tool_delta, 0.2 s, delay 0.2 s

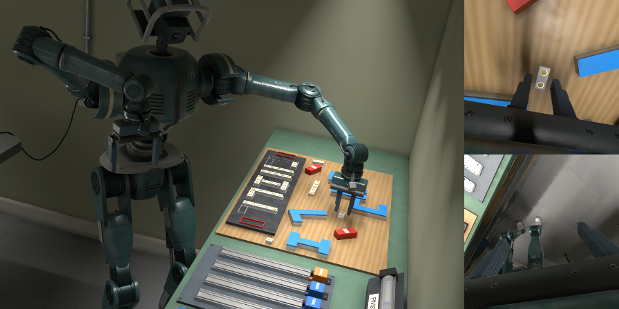R -174 689 1376, 0 100 0, -83 0 -56, 110. L 487 936 1692, 0 100 1, -93 0 37, 31. Base. Camera 977, 5 42 91, 99 -12 0

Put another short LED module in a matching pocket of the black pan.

L500500514500500500481 B500500500
